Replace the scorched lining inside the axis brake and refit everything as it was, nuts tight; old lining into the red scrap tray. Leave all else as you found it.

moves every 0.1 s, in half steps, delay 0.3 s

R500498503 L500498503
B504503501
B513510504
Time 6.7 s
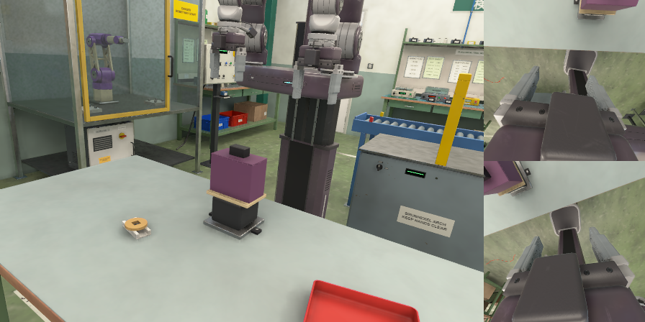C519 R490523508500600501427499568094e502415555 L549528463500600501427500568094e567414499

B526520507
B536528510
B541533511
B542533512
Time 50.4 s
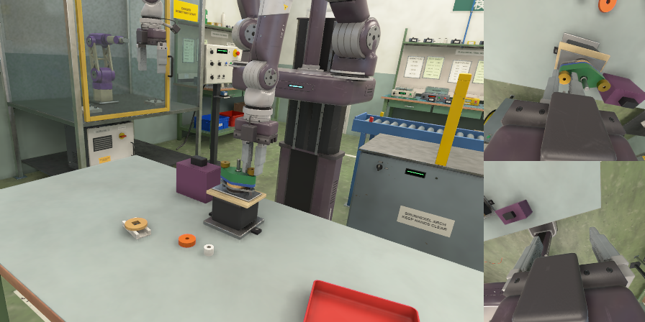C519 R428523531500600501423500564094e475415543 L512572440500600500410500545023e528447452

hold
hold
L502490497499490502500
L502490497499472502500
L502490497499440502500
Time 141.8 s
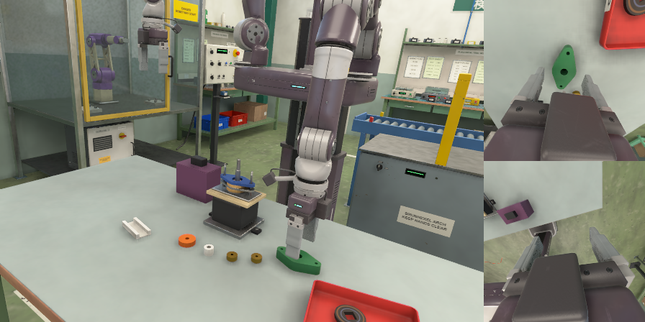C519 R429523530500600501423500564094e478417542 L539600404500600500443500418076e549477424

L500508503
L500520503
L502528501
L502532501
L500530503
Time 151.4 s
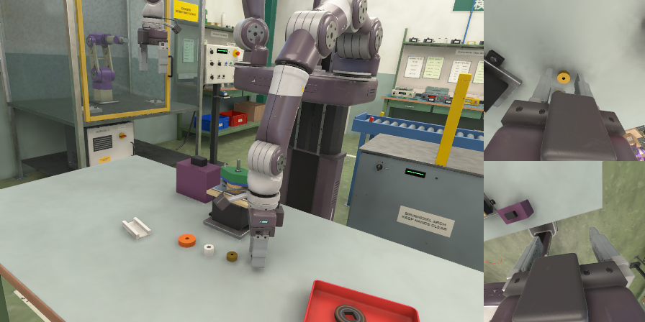C519 R429523530500600501423500564094e478417542 L516610405500600501507501400046e535491430

L502500501500500500467
hold
L502498501
hold
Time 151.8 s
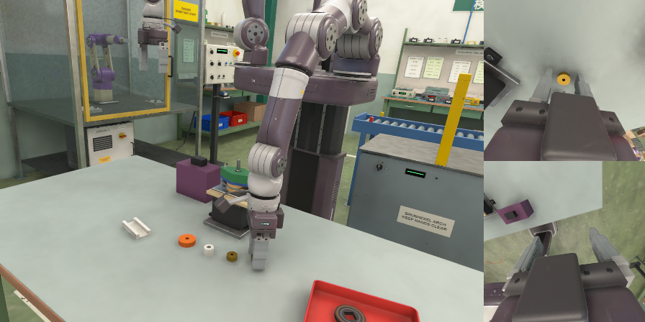C519 R429523530500600501423500564094e478417542 L516611405500600500509500400037e535491430

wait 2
L502486501
L502470501
L502446501
L502426501500498500500
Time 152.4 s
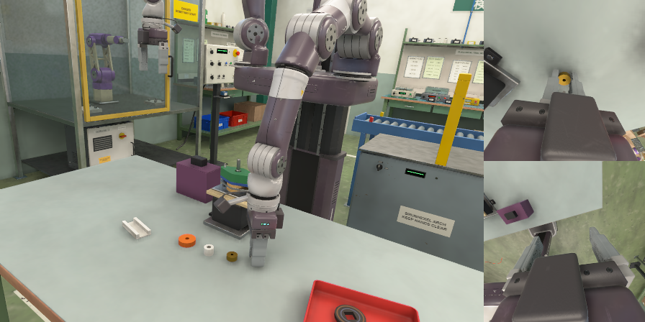C519 R429523530500600501423500564094e478417542 L516611405500600500509500400024e535490430

L500408503501494498500
L500400510501494498500
L491402524501494498500
L484408540503494500500
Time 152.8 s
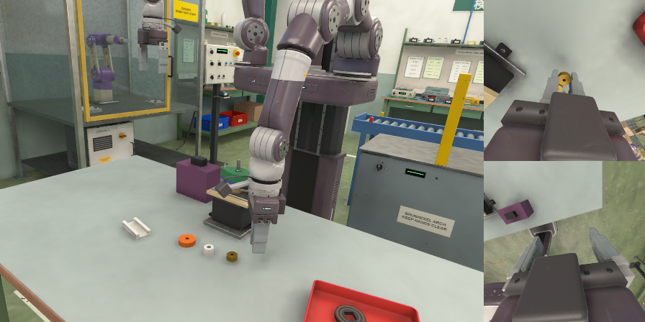C519 R429523530500600501423500564094e478417542 L516598405500600499510500401024e536476431

L477420556503494500500
L470430568500494500500
L466436575500494500500
L465440580503494500500
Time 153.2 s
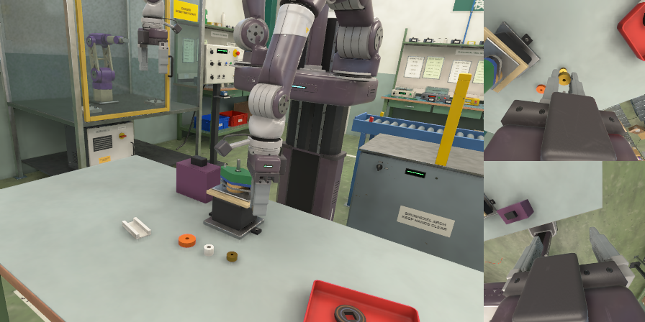C519 R429523530500600501423500564094e478417542 L513577411500600500515500401024e536457438

L466450582503494500500
L463460586502496501500
L460474590502496501500
L460492590503494500500
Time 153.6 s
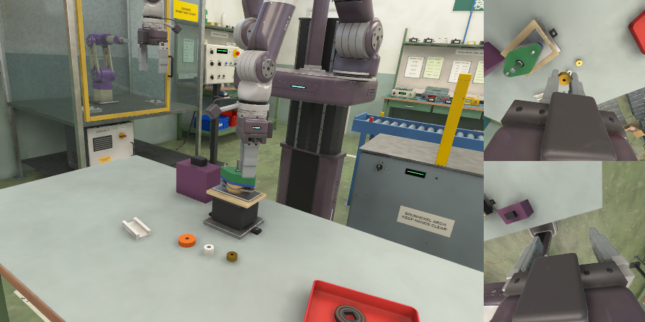C519 R429523530500600501423500564094e478417542 L506564427500600499519499402024e533445451

L467514578503494500500
L474532559502496501500
L488534531502496501500
L499528512
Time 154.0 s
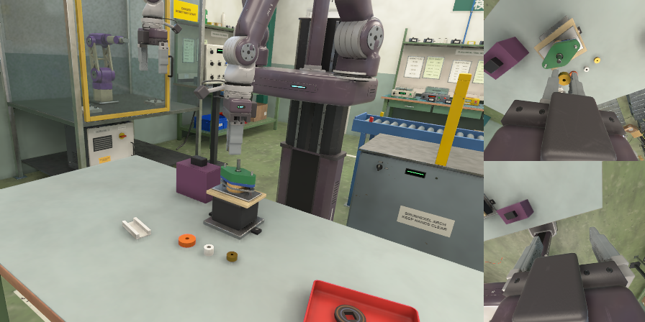C519 R429523530500600501423500564094e478417542 L498560446501600500523499403024e527443463

L502516501
hold
hold
hold
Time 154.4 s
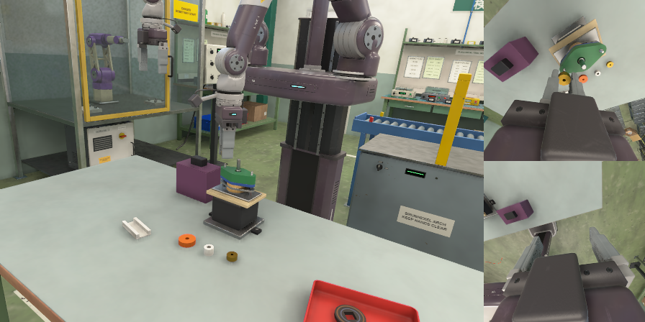C519 R429523530500600501423500564094e478417542 L495567452501600500525500403024e524448464

L503504502
L503512500
L503516500499500502500
L503514500
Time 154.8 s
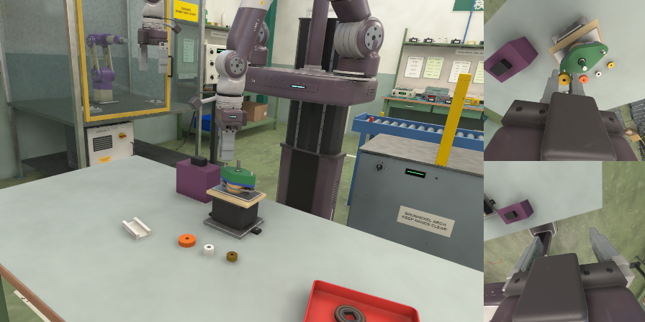C519 R429523530500600501423500564094e478417542 L495568452500600500525500403024e523448464

L502514501
L502510501
L503504500
hold
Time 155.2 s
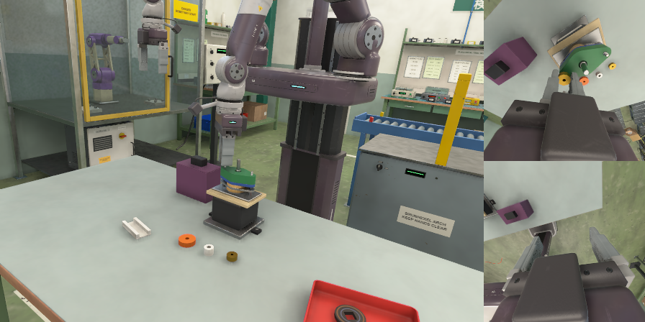C519 R429523530500600501423500564094e478417542 L495572452500600500525500403024e522451464

hold
hold
L503500500500512500500
L503500500500528500500
L503500500500562500500
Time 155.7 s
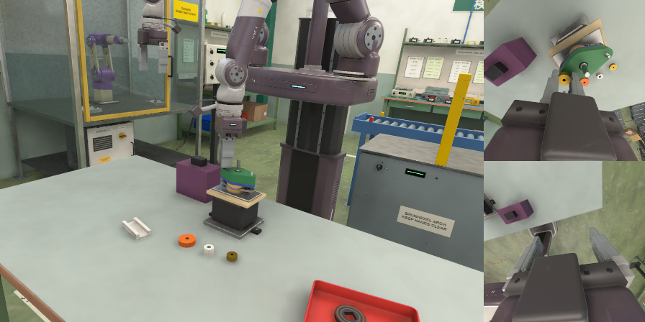C519 R429523530500600501423500564094e478417542 L495572452500600500525500403024e522451463

L503500500500594500500
L503500500500608500500
L503500500499610502500
L503500500499610502500
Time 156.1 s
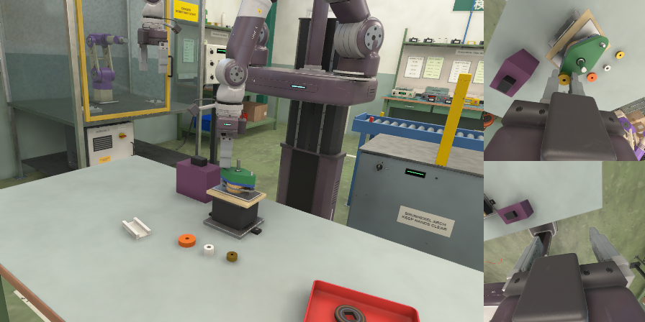C519 R429523530500600501423500564094e478417542 L495572452500600500481500402024e522452463

L503500500497610500500
L503500500497610500500
L503500500497610500500
L503500500497610500500
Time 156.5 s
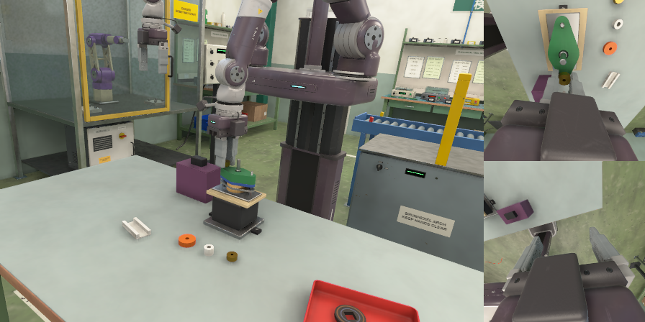C519 R429523530500600501423500564094e478417542 L495572452500600501414500449024e522452463

L503500500499610502500
L503500500499610502500
L501500498499610502500
L501500498499610502500
